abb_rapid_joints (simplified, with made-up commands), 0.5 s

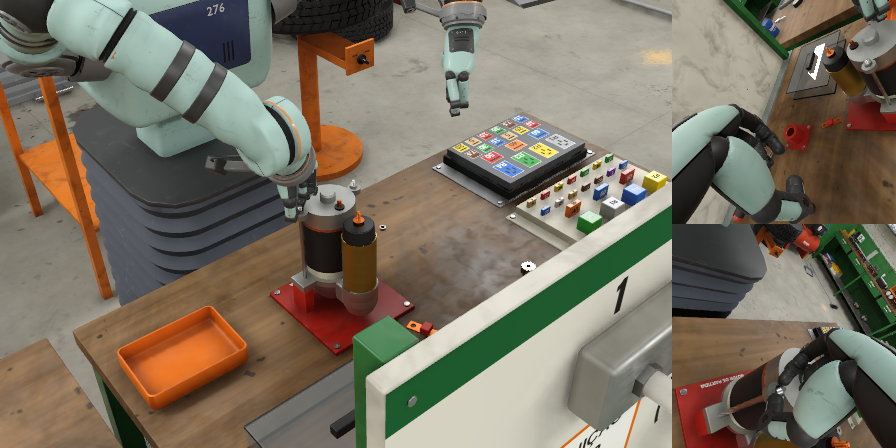R joints 125 42 -130 95 -17 59 58, 421 -48 180, 0 0 -100, -55 84 0, 6, tips 15 25 91, 15 49 92, 6 38 53. L joints 118 89 -107 124 111 -47 29, 444 212 252, 0 0 -100, -77 64 0, 15, tips 14 -20 91, 14 -59 92, 6 -37 62. Torso joints 277. Base. Camera 1133 -520 795, -64 48 -60, 62 79 -3
T_ROB_R: MoveAbsJ [125.3,41.6,-129.7,95.1,-16.9,59.3,58.2], v10, fine, tool0;
T_ROB_R: g_MoveTo 6.4;
T_ROB_R: Set_thumb [14.9,24.6,90.9];
T_ROB_R: Set_index [15.4,49.3,92.1];
T_ROB_R: Set_middle [5.7,37.8,52.9];
T_ROB_L: MoveAbsJ [117.6,89.5,-107.0,124.1,110.7,-47.3,29.4], v10, fine, tool0;
T_ROB_L: g_MoveTo 15.3;
T_ROB_L: Set_thumb [14.3,-20.0,91.0];
T_ROB_L: Set_index [14.0,-59.0,91.9];
T_ROB_L: Set_middle [5.7,-36.9,62.3];
Set_torso [277.3];
Set_base [0.0,0.0,0.0];

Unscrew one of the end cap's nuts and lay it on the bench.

T_ROB_R: MoveAbsJ [131.7,46.4,-135.6,109.6,0.5,27.9,84.8], v150, fine, tool0;
T_ROB_R: g_MoveTo 6.1;
T_ROB_R: Set_thumb [14.4,25.7,90.9];
T_ROB_R: Set_index [14.4,52.3,92.1];
T_ROB_R: Set_middle [5.7,36.1,61.2];
T_ROB_L: MoveAbsJ [117.7,89.6,-107.0,124.2,110.7,-47.3,29.4], v10, fine, tool0;
T_ROB_L: g_MoveTo 15.7;
T_ROB_L: Set_thumb [14.3,-19.7,90.7];
T_ROB_L: Set_index [13.9,-59.1,91.8];
T_ROB_L: Set_middle [5.7,-36.9,61.7];
Set_base [0.1,0.1,0.0];
